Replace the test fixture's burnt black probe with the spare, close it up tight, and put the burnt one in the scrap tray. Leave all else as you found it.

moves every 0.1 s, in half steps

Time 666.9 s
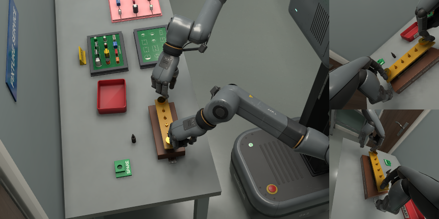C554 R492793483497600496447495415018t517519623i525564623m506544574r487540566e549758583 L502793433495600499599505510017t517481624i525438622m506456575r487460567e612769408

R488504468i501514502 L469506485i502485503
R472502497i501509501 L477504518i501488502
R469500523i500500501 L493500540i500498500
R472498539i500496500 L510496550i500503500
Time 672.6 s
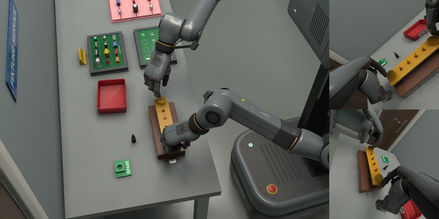C554 R485795489498600496447496415022t517519623i526570624m506544574r487540566e548755586 L498794431495600499599505510023t517481624i526426626m506456575r487460567e608769408

Ri500502500
R501500498 Li500501499
Ri500502500
L500498500
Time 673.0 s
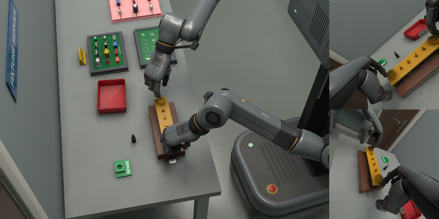C554 R485795489498600497447496415022t517519623i526572624m506544574r487540566e548755586 L498794431495600499599505510023t517481624i526427625m506456575r487460567e609769408

hold
R502498501
L500500500
hold
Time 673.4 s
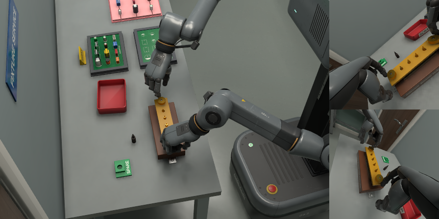C554 R485794489498600496447496415022t517519623i526573624m506544574r487540566e548755586 L498794431495600499599505510023t517481624i526427625m506456575r487460567e609769408

hold
R503500499 L499500502
R507500498 L499500508
R510500497 L499498510
R512500496 L500498513
